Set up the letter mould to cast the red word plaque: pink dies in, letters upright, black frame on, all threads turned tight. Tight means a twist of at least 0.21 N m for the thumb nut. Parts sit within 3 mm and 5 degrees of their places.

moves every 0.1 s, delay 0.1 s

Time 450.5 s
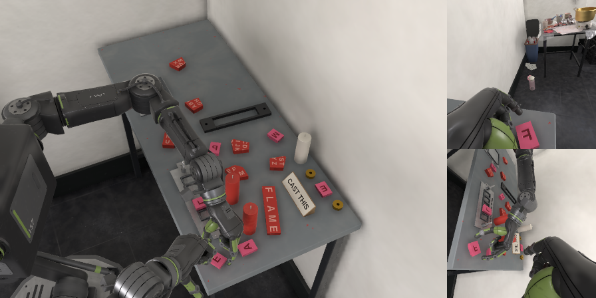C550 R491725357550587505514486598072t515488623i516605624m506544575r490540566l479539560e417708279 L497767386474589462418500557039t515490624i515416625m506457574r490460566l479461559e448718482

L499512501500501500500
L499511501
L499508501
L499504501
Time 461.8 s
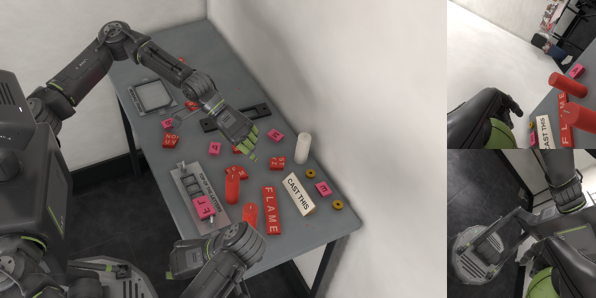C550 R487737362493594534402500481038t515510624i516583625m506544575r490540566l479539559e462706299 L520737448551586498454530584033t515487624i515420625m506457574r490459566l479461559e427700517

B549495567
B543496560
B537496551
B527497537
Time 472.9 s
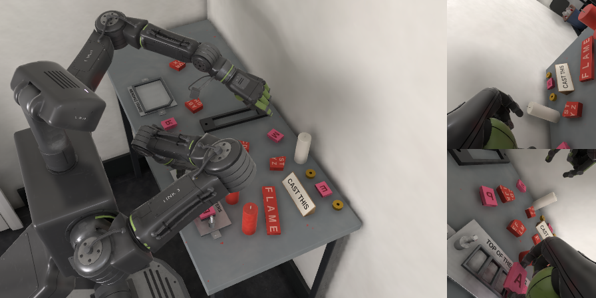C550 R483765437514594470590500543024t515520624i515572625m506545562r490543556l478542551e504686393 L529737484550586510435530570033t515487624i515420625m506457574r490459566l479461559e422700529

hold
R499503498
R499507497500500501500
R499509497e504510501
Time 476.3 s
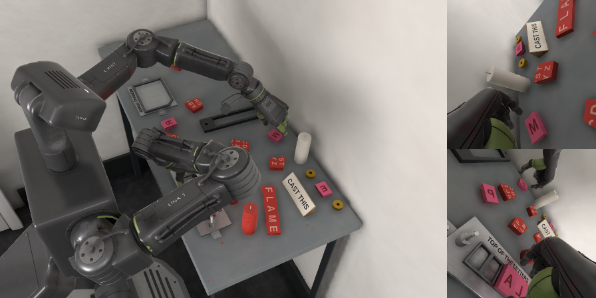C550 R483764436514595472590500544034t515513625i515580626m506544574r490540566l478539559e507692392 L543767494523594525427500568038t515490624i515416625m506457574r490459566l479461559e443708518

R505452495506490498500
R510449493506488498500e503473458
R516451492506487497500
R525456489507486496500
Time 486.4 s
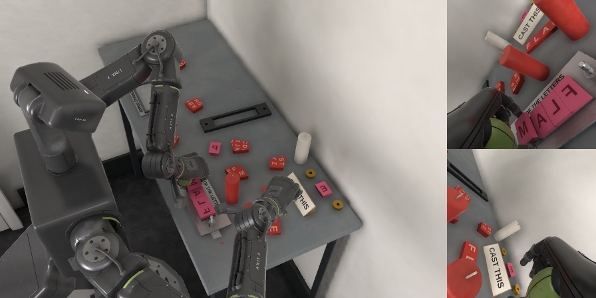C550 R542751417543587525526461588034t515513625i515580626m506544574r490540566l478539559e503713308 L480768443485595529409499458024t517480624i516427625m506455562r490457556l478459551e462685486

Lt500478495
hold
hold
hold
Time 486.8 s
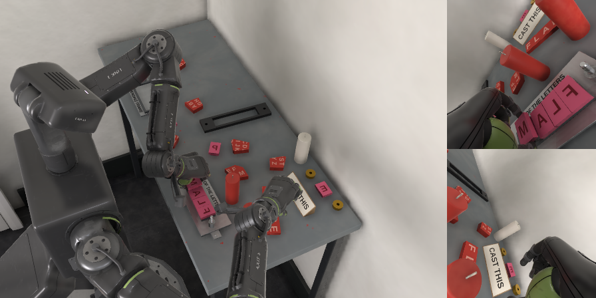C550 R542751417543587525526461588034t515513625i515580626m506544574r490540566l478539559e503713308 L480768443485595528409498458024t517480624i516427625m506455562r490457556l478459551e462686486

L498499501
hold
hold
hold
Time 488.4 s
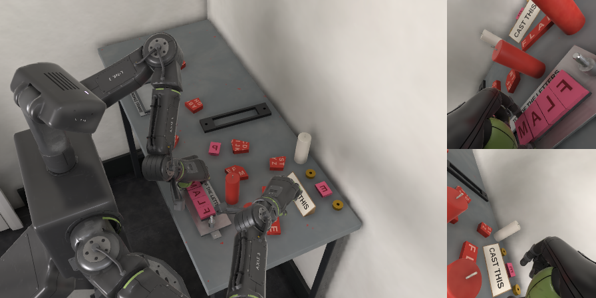C550 R542751417543587525526461588034t515513625i515580626m506544574r490540566l478539559e503713308 L480772443485594529409499459024t516480624i516427625m506455562r490457556l478459551e463687485

hold
R506500506499497500500t500497500i500504500 Lt501483496i502517496
R514501512497494499500 Lt500494499i500506499
R520502517495490497500 Lt500501500i500499500
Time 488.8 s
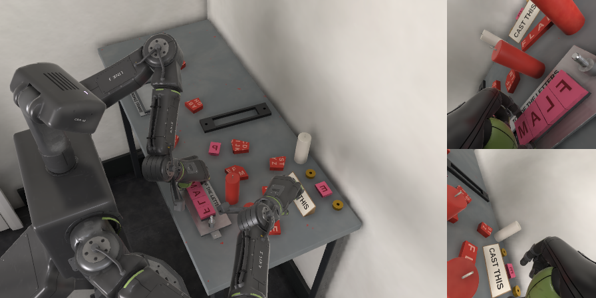C550 R545752419542587525522463590037t514511625i515583626m506544574r490540566l478539559e505712311 L480772443485594530409499459025t516481624i515427625m506455562r490457556l478459551e463687485

R522503520494487496500e514483525 L499499501t500503500i500497500
R523503520494486495500e513478527 Lt500505500i500495500
R523502519495485494500e512482528 Lt500505500i500494500m500501505r500500503l500501504
R523501518495486494500e512498526 Li500496500m500502507r500501504l500501503
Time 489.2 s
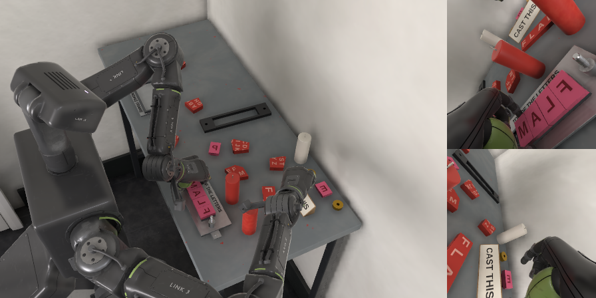C550 R554754426543587526504470595038t514510625i515584626m506544574r490540566l478539559e510705319 L480772443485594530409499459031t516485624i515423625m506455562r490457556l478459551e463687485

R522501517494486494500e512514523 L499498500t500501500m500501508r500502507l501502506
R520505517492485495500 L499497500m500500506l500500503
R521506518491485496500 L499495500m500500505r500499503l500500503
R520508519490486499500 L499493500r500500502l500500502
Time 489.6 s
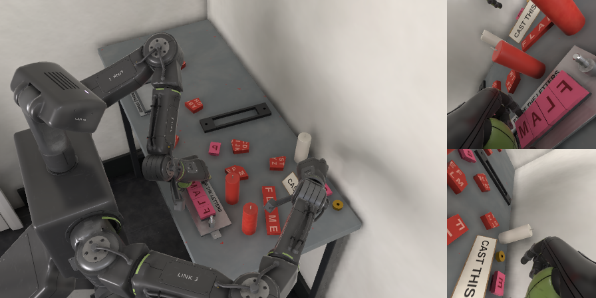C550 R565756434543586526481480596038t514510625i515584626m506544574r490540566l478539559e515709330 L480771443485594530409499459033t516487624i515420625m506456572r490459563l478460556e463687485

R519510518488487501500 L498490501r500500502
R515512514489489503500 L500486505500502501500r500501502
R511513510490492504500 L504481512500504503500l501500501
R507513505492495504500 L509481523498506504500
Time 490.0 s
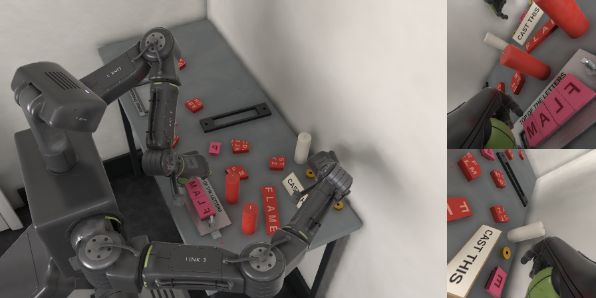C550 R572761441536591520464494593038t514510625i515584626m506544574r490540566l478539559e520714349 L480767445485594530408498461033t516487624i515420625m506457574r490459565l478460558e461684487

R503510503494497503500 L513484535497509504500
R500506502496498501500 L515488543496512503500l500501501
L517491546495514501500
R499499499499500500500 L516492546494516498500e449510548
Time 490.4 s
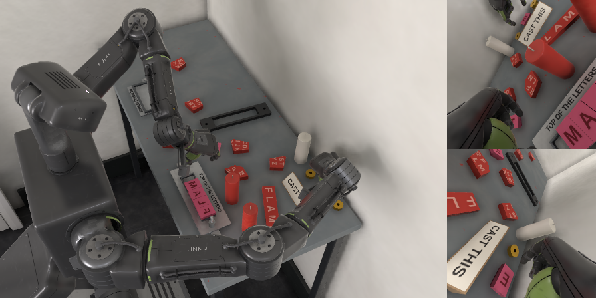C550 R574765442532594514460500592038t514510625i515584625m506544574r490540566l478539559e520716360 L487760460484595528404491475033t516487624i515420625m506457574r490460566l479461559e448682505

L515492544494516495500
L514492541496516493500
L514492540497516492500
L513493537498515490500
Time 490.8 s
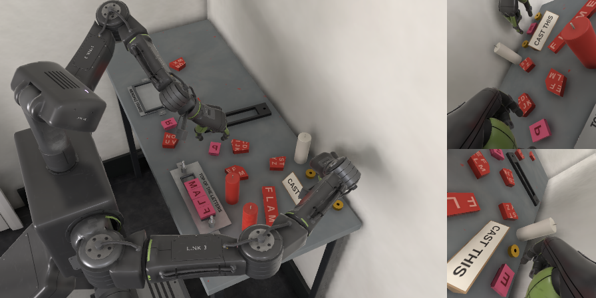C550 R574765442531594513460500592038t514510625i515584626m506544574r490540566l478539559e520716360 L494757479497597523400497500033t516487624i515420625m506457574r490460566l478461560e426688524

L512494536499514489500
L511494535501514489500
L511494534502513488500
L511494533503512487500e473512506
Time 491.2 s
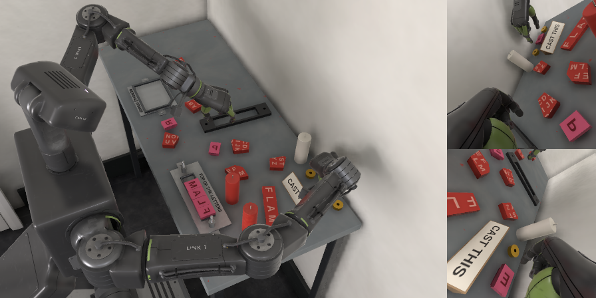C550 R574765442531594513460500592038t514510625i515584626m506544574r490540566l478539559e520716360 L501755496519596520404515523033t516487624i515420625m506457574r490460566l478461560e405698533

L511494533505511487500
L510494530505510488500
L509496526505508490500
L507496521504505492500
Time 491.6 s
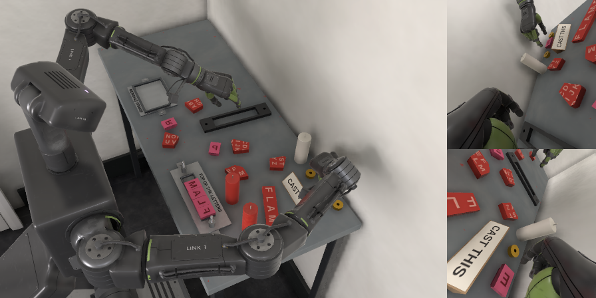C550 R574765442531594513460500592038t514510625i515584626m506544574r490540566l478539559e520716360 L507753510539589522412528539033t516487624i515420625m506457574r490460566l478461560e397702534

L506496516504504494500
L504497510503502496500
L501498503501501498500
hold
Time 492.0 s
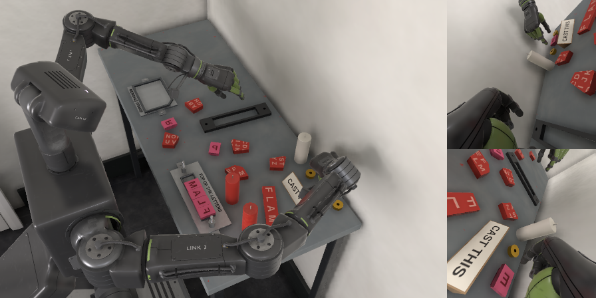C550 R574765442531594513460500592038t514510625i515584626m506544574r490540566l478539559e520716360 L509752515545586524416532543033t516487624i515420625m506457574r490460566l478461560e396703534

hold
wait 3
R500499498 L500499497
hold
hold
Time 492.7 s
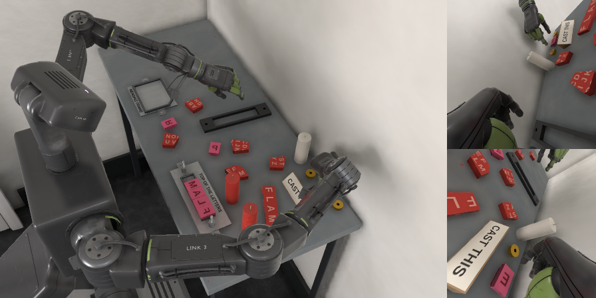C550 R574765442531594513460500592038t514510625i515584626m506544574r490540566l478539559e520716360 L509752515545586523416532543033t516487624i515420625m506457574r490460566l478461560e396703534

L500498498
hold
R499500498
R498503498
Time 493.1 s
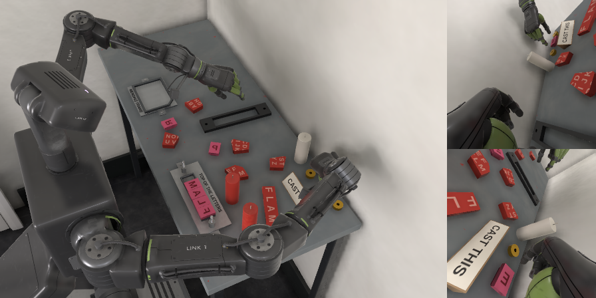C550 R574765441531594513460500592038t514510625i515584626m506544574r490540566l478539559e520716360 L509752514545586524416532543033t516487624i515420625m506457574r490460566l478461560e396703534

R498507498
R498509498
R499510498
R499510498
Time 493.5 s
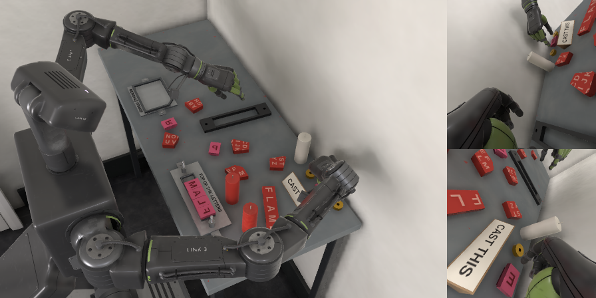C550 R573769441531594513460500592038t514510625i515584626m506544574r490540566l478539559e520717359 L509752514545586523416532543033t516487624i515420625m506457574r490460566l478461560e396703534

R499510499e499503501
R499508499
R499504499
R499502499
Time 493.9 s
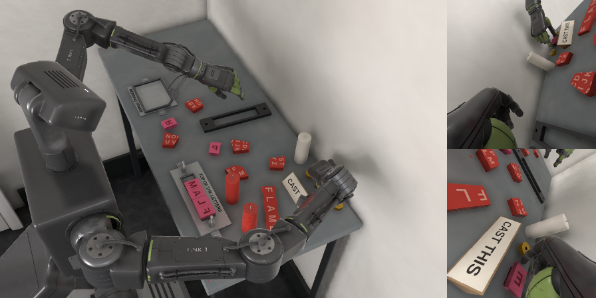C550 R573774441531594513460500592038t514510625i515584626m506544574r490540566l478539559e520719359 L509752514545586523416532543033t516487624i515420625m506457574r490460566l478461560e396703534

hold
hold
Rt501506500i501495500
Rt501512500i501489500
Rt500512500i500488500
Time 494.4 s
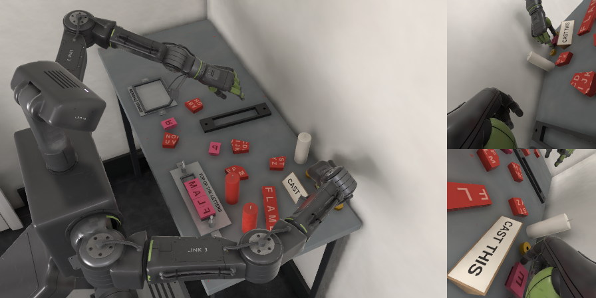C550 R573774441531594513460500592035t515513625i515582626m506544574r490540566l478539559e520719359 L509752514545586523416532543033t516487624i515420625m506457574r490460566l478461560e396703534

Rt500510500i500488500
Rt500502499i500496499
Rt501511497i502487497m500500497r500500498l501501498
Rt502520495i503480495r500500497
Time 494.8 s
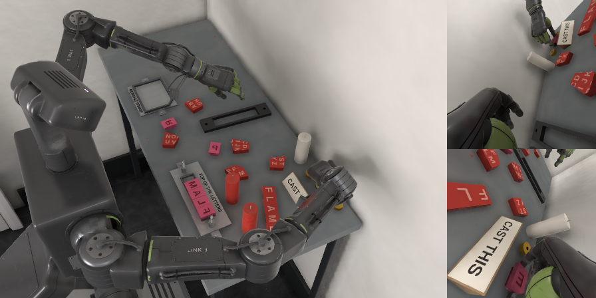C550 R573774441531594513460500592025t515519625i515574626m506543574r490540566l478539559e520719359 L509752514545586524416532543033t516487624i515420625m506457574r490460566l478461560e396703534

Rt502522495i503480495m500500497l501501497
Rt502524494i502477494m500500497r500500497 L499499499
R499497499m500500497r500500497l501500498
R499496499m500500497l500500498
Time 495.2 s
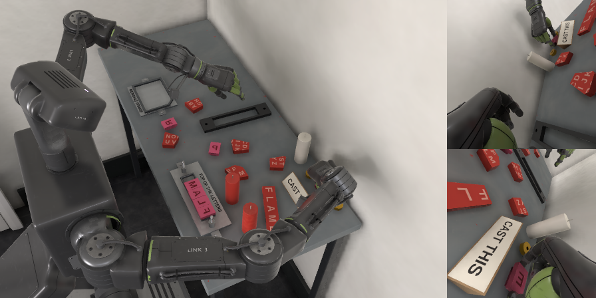C550 R573774441531594513460500592023t515520624i515573625m506544570r490540562l479540556e520719359 L509752514545586524416532543033t516487624i515420625m506457574r490460566l478461560e396703534

R499493499m500500497r500500497l500500498
R499492499
R500494499m500500497r500501497l500501498
hold
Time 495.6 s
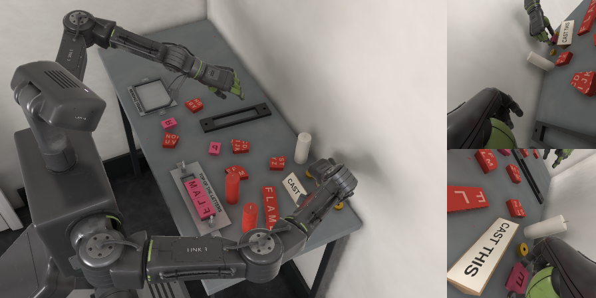C550 R573771441531594513460500592023t515520624i514573625m506544567r490540559l479540554e520718359 L509752514545586524416532543033t516487624i515420625m506457574r490460566l478461560e396703534

Rm500500497r500501498l500501498
R499499499
R499497499501501500500
R498488499502503499500m500501499r500501499l500501499
R495477499503504499500
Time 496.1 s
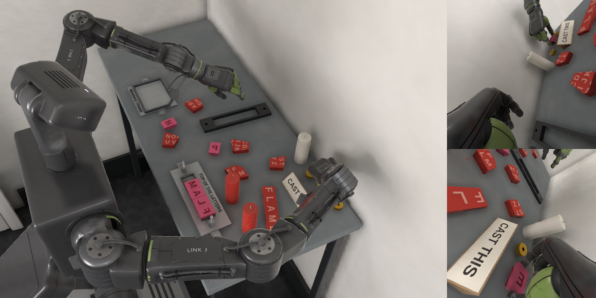C550 R573770441532594514461500592023t515520624i514573625m506544563r490541557l478541551e520718359 L509752514545586523416532543033t516487624i515420625m506457574r490460566l478461560e396703534

R489466499505507498500e500480479
R483459500507510498500e498475472
R473458500509512499500e495473467
R466460501510513500500
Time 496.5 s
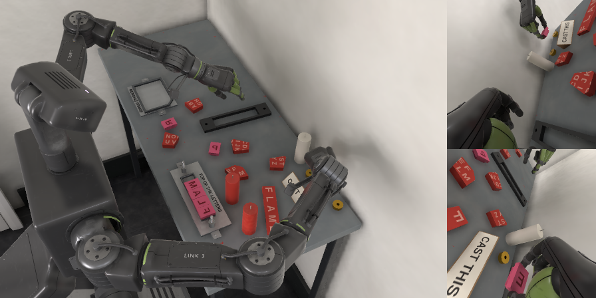C550 R566753442537591518475491596024t515520624i514573625m506545563r490542556l478542551e519707346 L509751514545586524416533543033t516487624i515420625m506457574r490460566l478461560e396703534

R460468502512513501500
R457473503513513502500
R458479503512513504500
R461483503511511506500e492484487
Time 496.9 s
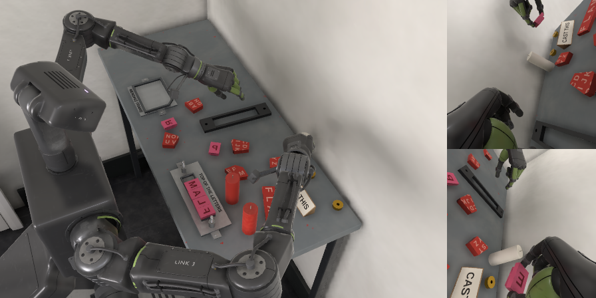C550 R549741443539588527494474596024t515520624i514573625m506545563r490542556l478542551e514695335 L509752514545586524416532543033t516487624i515420625m506457574r490460566l478461560e396703534

R461486502511511506500t501523494r499501499e496501487
R459487502511513507500e500514489
R458488502511514508500e503518495
R458488503511514509500e504514502
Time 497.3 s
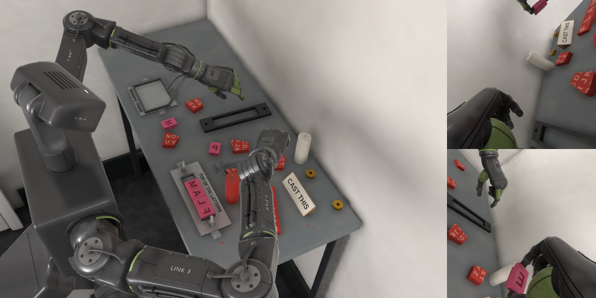C550 R533737444536587533512461591024t515520624i514573625m506545563r490543556l478542551e513697330 L509752514545586524416532543033t516487624i515420625m506457574r490460566l478461560e396703534

R458489504510514509500e505508510
R456491504508514510500e506503518
R455493504506515511500e507496527
R454496504503515512500e507491537
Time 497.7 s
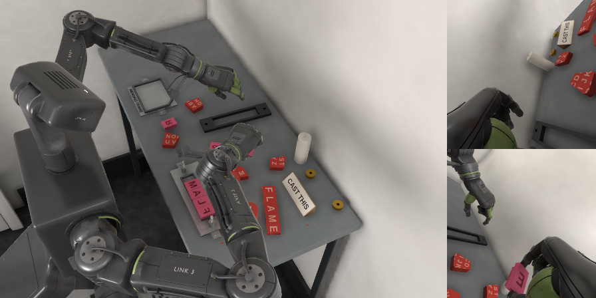C550 R514733446532587537536452580024t515520624i514573625m506545563r490543556l478542551e515701334 L509752514545586524416532543033t516487624i515420625m506457574r490460566l478461560e396703534

R455500505500515512500e505486546
R456505505498515511500e501483554
R459510505495515510500e496482559
R461515504492514510500e490481560
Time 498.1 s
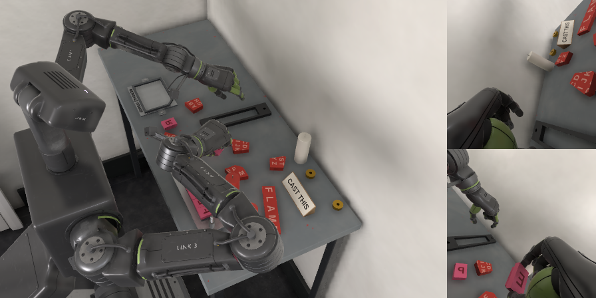C550 R495734448524592531560461570024t515520624i514573625m506545563r490543556l478542551e517695353 L509752514545586524416532543033t516487624i515420625m506457574r490460566l478461560e396703534

R467520504489514508500e487485558
R472524503488514506500e485494556
R478527503487512504500e484503551
R483530503485511503500e487515546
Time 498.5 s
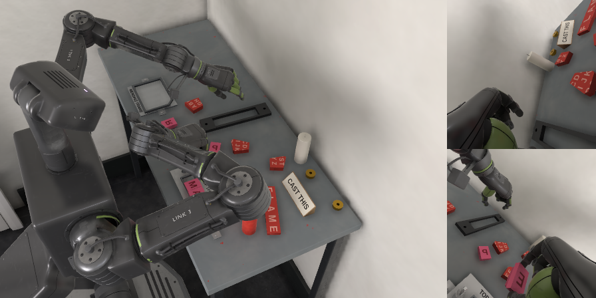C550 R481744450518598511577479560024t515520624i514573625m506545563r490543556l478542551e512690378 L509752515545586524416532543033t516487624i515420625m506457574r490460566l478461560e396703534

R488530503485511503500
R491530502484510502500
R494528501485508500500
R496525501487507500500
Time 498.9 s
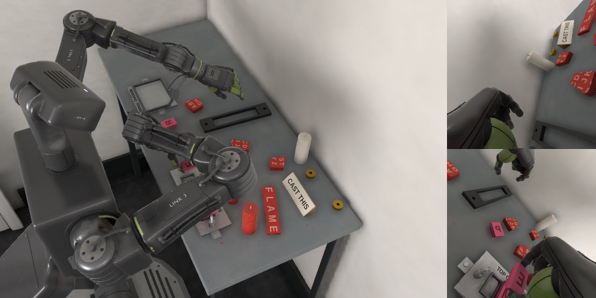C550 R476758450515598485586494550024t515520624i514573625m506545563r490543556l478542551e507696396 L509752514545586524416532543033t516487624i515420625m506457574r490460566l478461560e396703534

R498520501489505500500
R499515500491504500500
R499509500495502500500
R499504499498501500500
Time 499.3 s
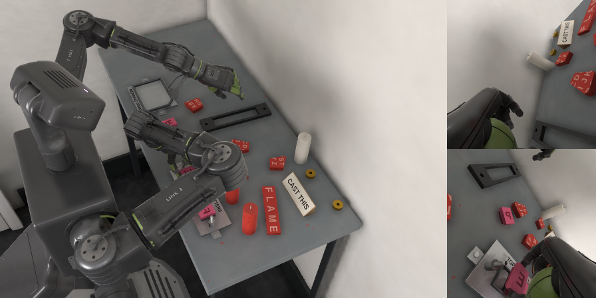C550 R475766451513594469590502544024t515520624i514573625m506545563r490543556l478542551e502701404 L509752514545586524416532543033t516487624i515420625m506457574r490460566l478461560e396703534

hold
hold
hold
R500499502501500499500
R499501504501501498500
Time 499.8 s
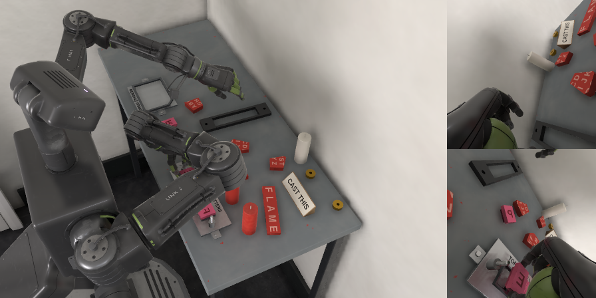C550 R475767451513594468590502543024t515520624i514573625m506545563r490543556l478542551e502702405 L509752514545586523416532543033t516487624i515420625m506457574r490460566l478461560e396703534

R499505502
R499507500e500511503
R500506499t500523494i504477494e502514501
R500504498e502512500
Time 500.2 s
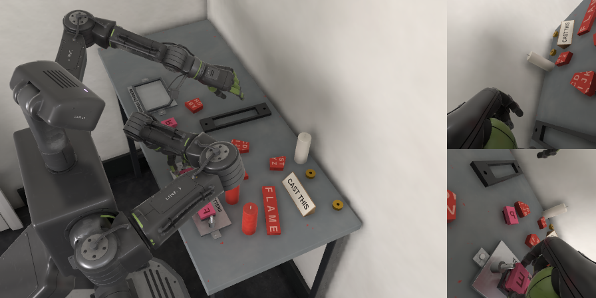C550 R475769452514594468591500542024t514520624i515573625m506545563r490543556l478542551e501706407 L509752515545586523416532543033t516487624i515420625m506457574r490460566l478461560e396703534

R501501498
R500500498
R500501498t504522495
R500503498
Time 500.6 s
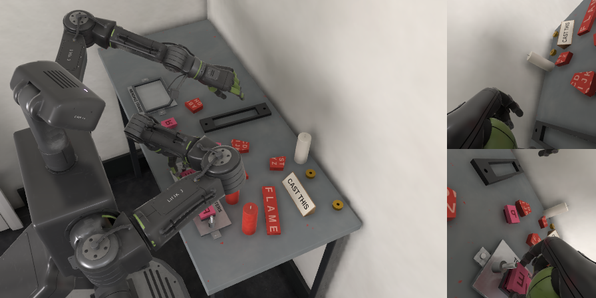C550 R475770452514594469591500542023t513521624i516573625m506545563r490543556l478542551e502708406 L509752514545586523416532543033t516487624i515420625m506457574r490460566l478461560e396703534

R500504498
R500505499
R500505499
hold
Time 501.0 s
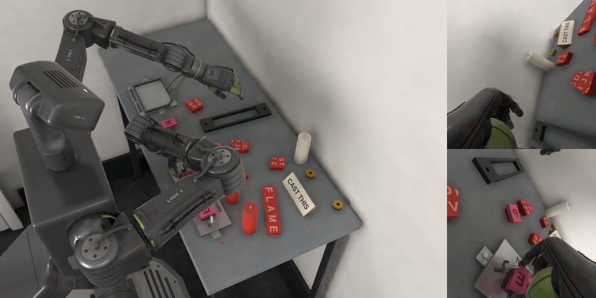C550 R475772452514594469591500542024t515520624i516573625m506545563r490543556l478542551e502709406 L509752515545586523416533543033t516487624i515420625m506457574r490460566l478461560e396703534

hold
R500498498
R500493499
R500490499
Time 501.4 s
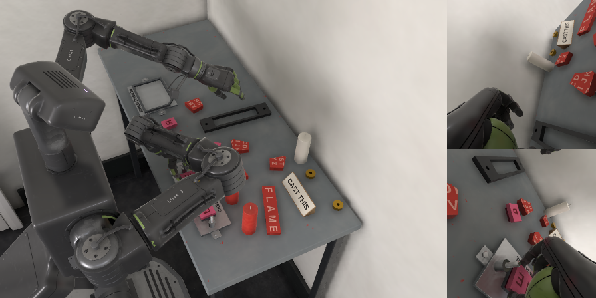C550 R476771451514594468591500542024t515520624i516573625m506545563r490543556l478542551e502708406 L509752514545586523416532543033t516487624i515420625m506457574r490460566l478461560e396703534

R499489499
R499492499
hold
Rt503524494
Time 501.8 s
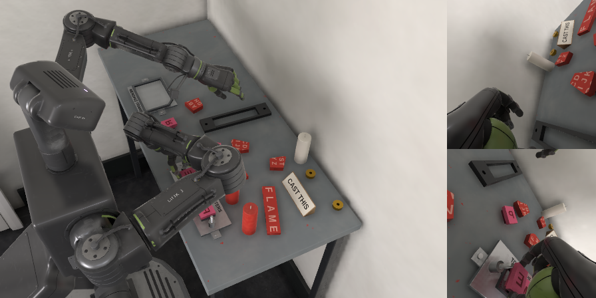C550 R475768452515594469591500542024t515520624i516573625m506545563r490543556l478542551e502707406 L509752514545586523416532543033t516487624i515420625m506457574r490460566l478461560e396703534

hold
R499500499
R499502500501502499500
R499503500502503499500
R499503500
R499502499
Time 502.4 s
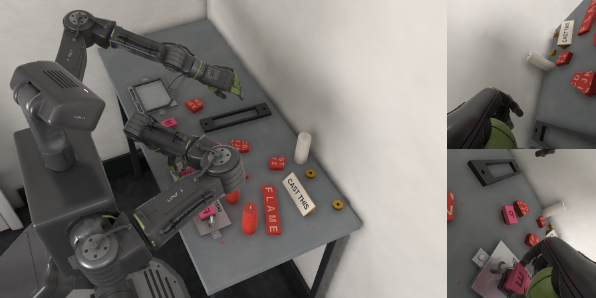C550 R475769452514594470592499540024t515520624i516573625m506545563r490543556l478542551e501708407 L509752514545586523416532543033t516487624i515420625m506457574r490460566l478461560e396703534

R500501498
R501501497
R500502498
R500503498
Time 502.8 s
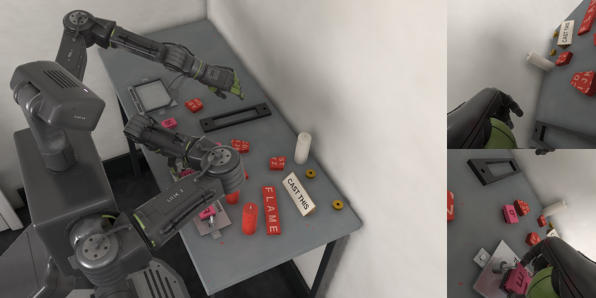C550 R475770452514594470592499540024t515520624i516573625m506545563r490543556l478542551e502708406 L509752514545586523416532543033t516487624i515420625m506457574r490460566l478461560e396703534

R500504499
R500506499t505523494i502478494
hold
hold
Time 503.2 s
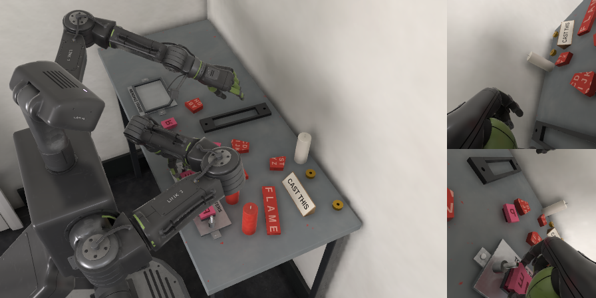C550 R475771451515594470592498540024t514520624i516573625m506545563r490543556l478542551e502709406 L509752514545586524416533543033t516487624i515420625m506457574r490460566l478461560e396703534

R499501499
R499497499
R499494499
R499492499
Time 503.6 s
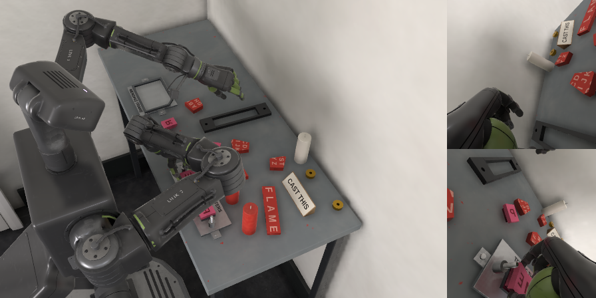C550 R475771451514594470592499540024t515520624i516573625m506545563r490543556l478542551e502709406 L509752514545586523416532543033t516487624i515420625m506457574r490460566l478461560e396703534

R500493499
hold
hold
hold
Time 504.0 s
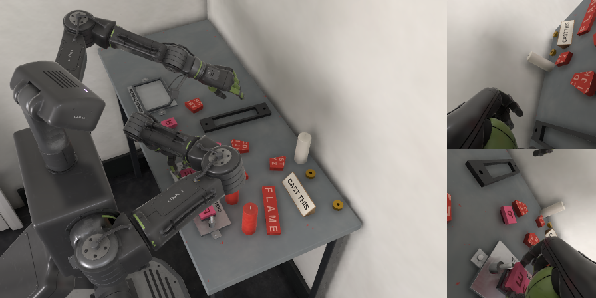C550 R475768452514594470592499540024t517520624i516573625m506545563r490543556l478542551e502708406 L509752514545586524416532543033t516487624i515420625m506457574r490460566l478461560e396703534

R499498499497499499500
R499496499494498499500
R499496499494497499500t501524494
R500497499494497499500
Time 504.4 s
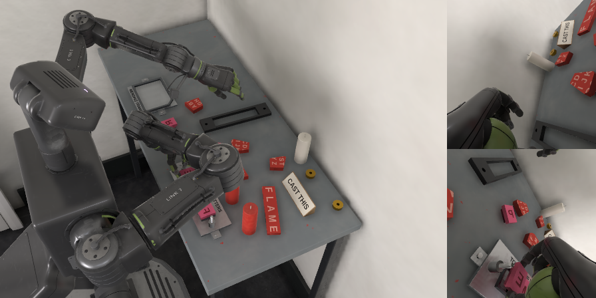C550 R475768451516592465591500542024t517520624i516573625m506545563r490543556l478542551e501707407 L509752514545586523416532543033t516487624i515420625m506457574r490460566l478461560e396703534

R500501499
R499505499
R499506498
R500504498
